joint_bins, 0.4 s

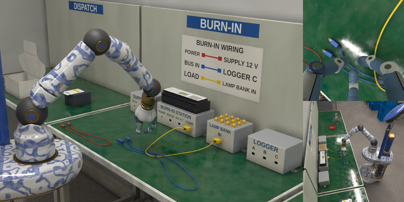R joints 1 40 18 100 22 43 64, 515 208 879, -6 43 -90, 36 -83 -43, 19, tips 0 -18 147, 16 9 147, -15 9 146. Torso joints 519. Base. Camera 77 -1484 1572, 26 92 -30, 96 -28 0

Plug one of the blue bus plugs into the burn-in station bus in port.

170 178 160 113 164 163 83 35 128 128 128 128 128 128 128 128 128 128 128 128 128
